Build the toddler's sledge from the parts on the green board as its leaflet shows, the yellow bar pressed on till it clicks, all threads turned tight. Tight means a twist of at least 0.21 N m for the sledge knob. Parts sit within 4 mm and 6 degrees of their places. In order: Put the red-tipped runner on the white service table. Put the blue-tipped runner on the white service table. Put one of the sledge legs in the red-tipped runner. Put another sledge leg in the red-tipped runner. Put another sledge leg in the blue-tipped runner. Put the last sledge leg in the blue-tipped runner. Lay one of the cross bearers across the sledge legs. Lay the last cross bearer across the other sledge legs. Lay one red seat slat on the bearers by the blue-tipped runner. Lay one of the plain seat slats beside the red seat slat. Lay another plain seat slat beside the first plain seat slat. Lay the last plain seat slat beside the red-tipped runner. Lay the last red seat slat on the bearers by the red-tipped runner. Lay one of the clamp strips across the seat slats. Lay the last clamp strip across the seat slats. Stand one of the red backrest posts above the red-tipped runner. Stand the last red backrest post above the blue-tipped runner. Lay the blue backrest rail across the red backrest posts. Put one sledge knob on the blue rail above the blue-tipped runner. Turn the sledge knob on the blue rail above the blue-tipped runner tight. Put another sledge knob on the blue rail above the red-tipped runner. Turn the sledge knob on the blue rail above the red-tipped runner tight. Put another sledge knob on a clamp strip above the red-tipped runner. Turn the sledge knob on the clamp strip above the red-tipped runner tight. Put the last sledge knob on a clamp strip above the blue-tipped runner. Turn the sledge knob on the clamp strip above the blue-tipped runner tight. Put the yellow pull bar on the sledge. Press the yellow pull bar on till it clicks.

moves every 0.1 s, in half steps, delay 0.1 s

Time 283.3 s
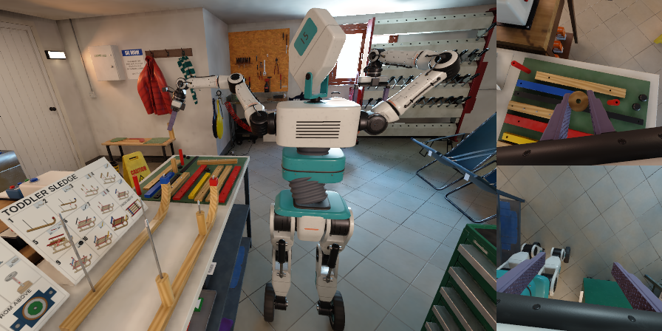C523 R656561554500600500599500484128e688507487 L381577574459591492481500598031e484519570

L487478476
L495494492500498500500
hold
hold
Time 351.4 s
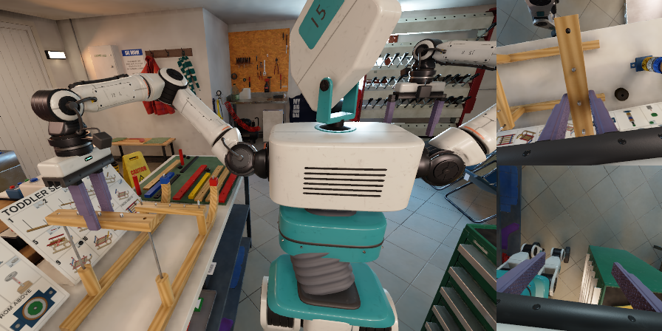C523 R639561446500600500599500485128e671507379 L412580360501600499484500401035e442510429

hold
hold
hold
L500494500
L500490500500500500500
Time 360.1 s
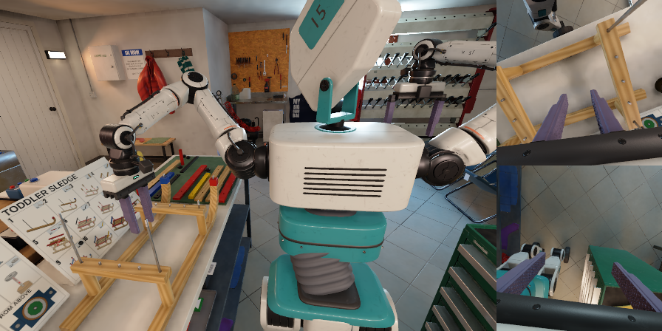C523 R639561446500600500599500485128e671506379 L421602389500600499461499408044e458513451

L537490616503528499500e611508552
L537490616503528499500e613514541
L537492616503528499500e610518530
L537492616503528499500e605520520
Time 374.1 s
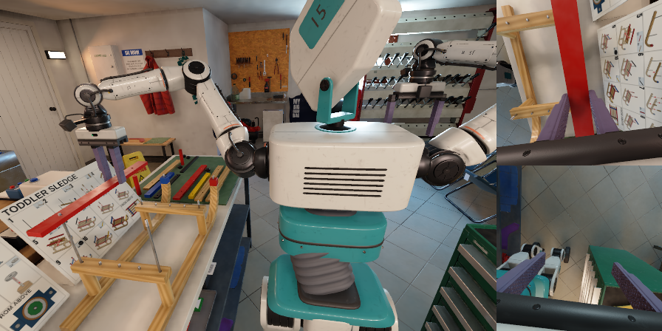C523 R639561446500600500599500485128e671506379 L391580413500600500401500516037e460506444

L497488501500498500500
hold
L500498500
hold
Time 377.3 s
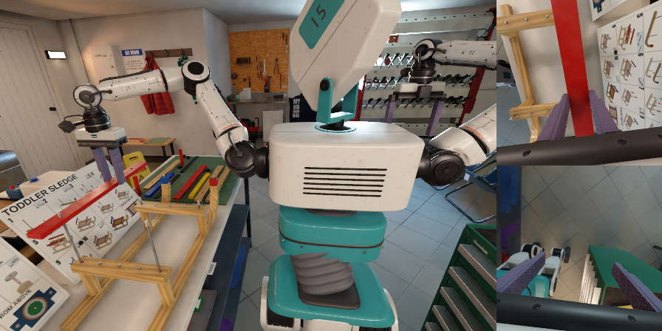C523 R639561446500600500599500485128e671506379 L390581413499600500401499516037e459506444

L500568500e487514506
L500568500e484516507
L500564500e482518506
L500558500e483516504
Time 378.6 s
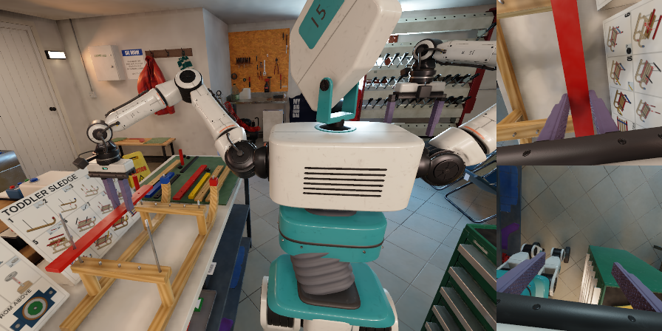C523 R639561446500600500599500485128e671506379 L391606413500600500401500516037e453512445

L500508500
L500508500
L501508498
L501508498
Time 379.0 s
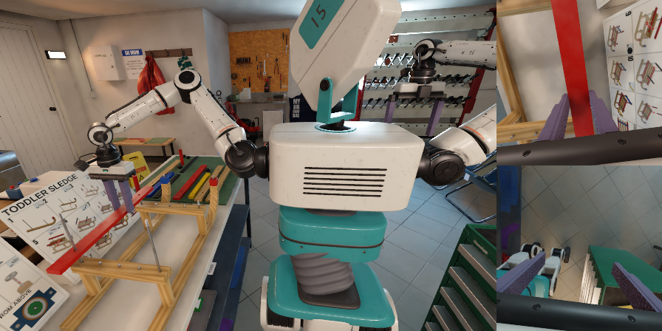C523 R639561446500600500599500485128e671506379 L390607413500600500401500516037e453512445

L500504500
hold
hold
L500500500
L500504500
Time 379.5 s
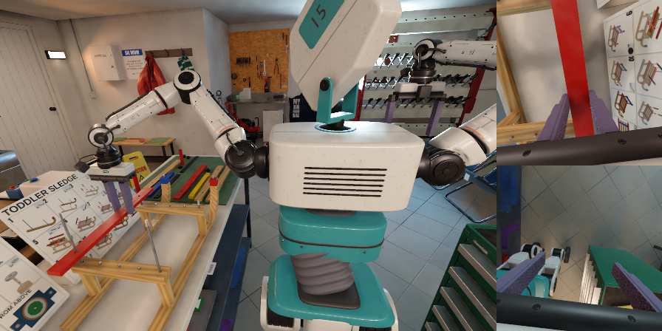C523 R639561446500600500599500485128e671506379 L390608413500600500401500516037e452513445

L500508500
L500508500
L500508500
L500508500
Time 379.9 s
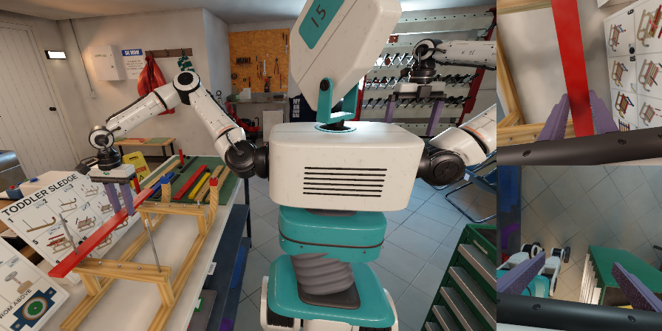C523 R639561446500600500599500485128e671506379 L390610413500600500401500516037e452513445

L501508498
L501508498
L500508500
hold
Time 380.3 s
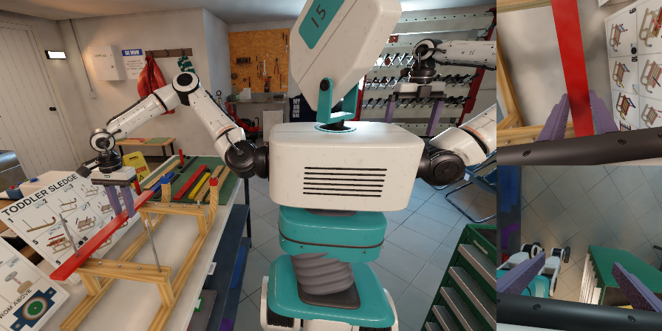C523 R639561446500600500599500485128e671506379 L391612413500600500401500516037e451514445

hold
hold
L500504500
L500508500
L500510500
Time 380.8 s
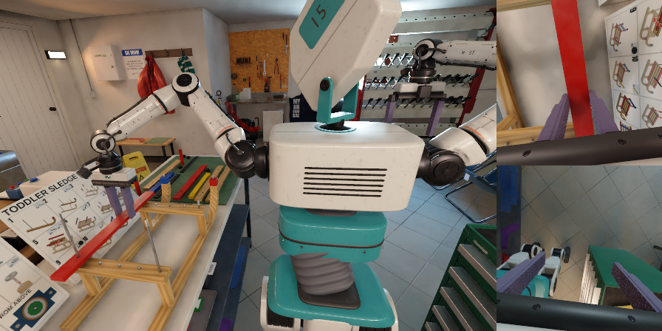C523 R639561446500600500599500485128e671506379 L391613413500600500401500516037e451514445

L500508500
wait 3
L500500500500500500510
L500500500500500500509
hold
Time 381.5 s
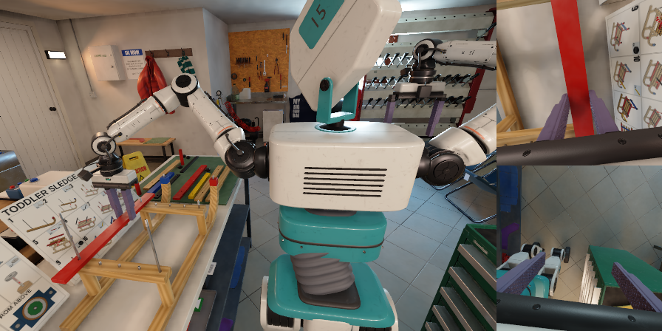C523 R639561446500600500599500485128e671506379 L390615413500600500401500516037e450515445

hold
hold
hold
L500484500e505490496
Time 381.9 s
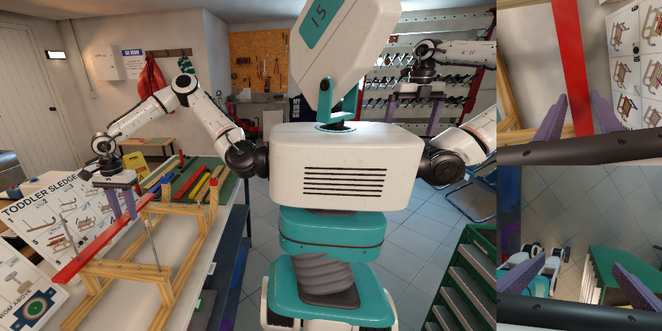C523 R639561446500600500599500485128e671506379 L390615413500600500401500516046e450515445

L500454500e515482495
L500436500e520482498
L502434501e519484500
L501452498e513488498
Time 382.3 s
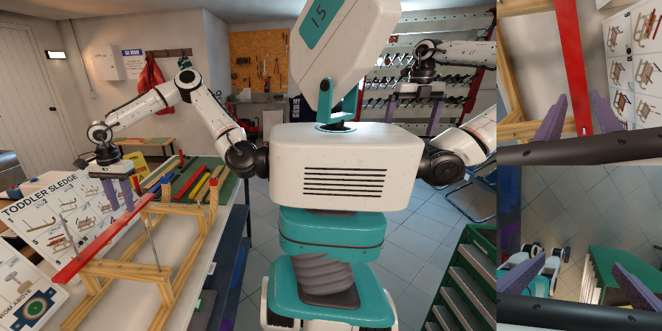C523 R639561446500600500599500485128e671507379 L390604413499600500401499516046e453512445

L500478500e504494498
L500496500
hold
hold
hold
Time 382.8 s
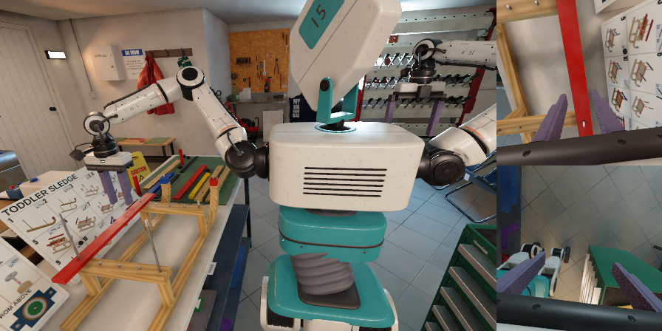C523 R639561446500600500599500485128e671506379 L390600413500600500401500516046e455510445

L511500521500518500500
L525500543500536500500
L534500559500546500500
L536500567500554500500e549480511
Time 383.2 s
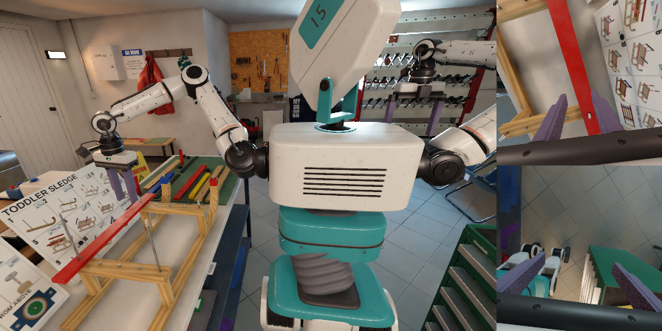C523 R639561446500600500599500485128e671507379 L394600419500600500406499533046e459509446

L537500570500558500500e550478507
L540500569501556498500e548480506
L540500569500556500500e544484506
L540500569500556500500e543486503
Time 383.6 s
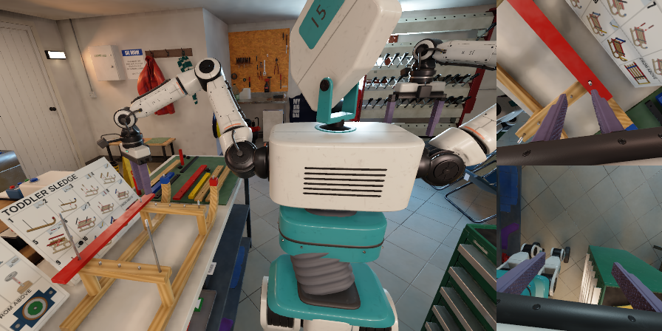C523 R639561446500600500599500485128e671506379 L404600437499600500433499574046e473504449

L538500568500556500500e539488501
L538500568501556498500e535490500
L540498569501556498500e532490498
L539498571500556500500e530490497
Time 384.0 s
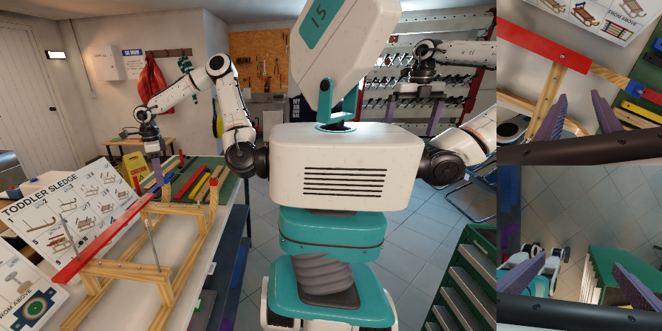C523 R639561446500600500599500485128e671507379 L412600450500600500466500594046e479502450

L537500570500556500500
L538500568501556498500
L538500568501556498500
L540500569500556500500e530510516
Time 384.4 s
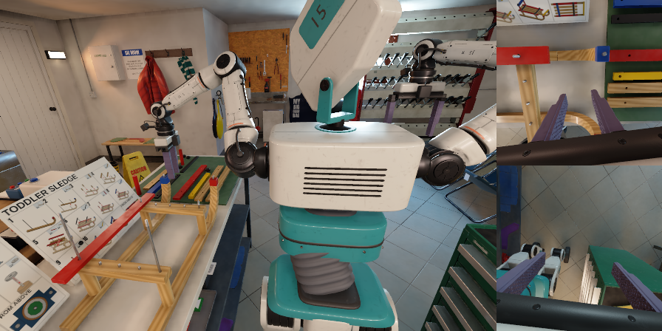C523 R639561446500600500599500485128e671506379 L420600465500600500509500600046e486501450

L540500569500556500500
L540502569501556498500e523514516
L537510570501556498500e522520521
L537518570501556498500e522526525
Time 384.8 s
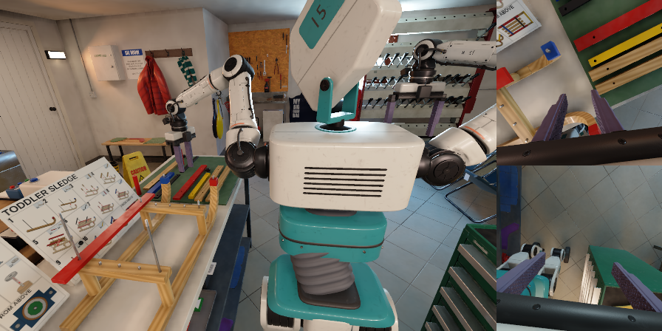C523 R639561446500600500599500485128e671506379 L429600481500600500551500586046e492503453

L538528568500556500500e520530529
L538538568502556501500e521536531
L538548568503556499500e517542534
L540558569501556498500e514548534
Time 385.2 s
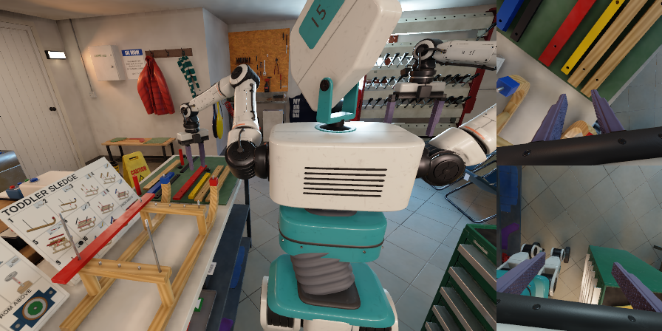C523 R639561446500600500599500485128e671506379 L438607496500600500583500556046e497510460

L537564570500556500500e511554535
L537568570502556501500e511560535
L538570568503556499500e512564533
L537568565503554499500e513570532
